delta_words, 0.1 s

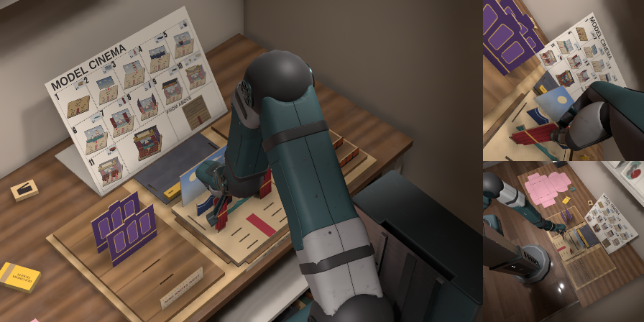R -51 1231 1060, 16 96 23, -64 -8 76, 0, tips 16 38 125, 17 51 125, 6 45 62. Base. Camera 1380, 0 73 69, 100 0 0

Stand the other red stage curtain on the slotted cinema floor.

R left 1 down 3 tipaway 0t502509498i500498499m500500500 B500500500
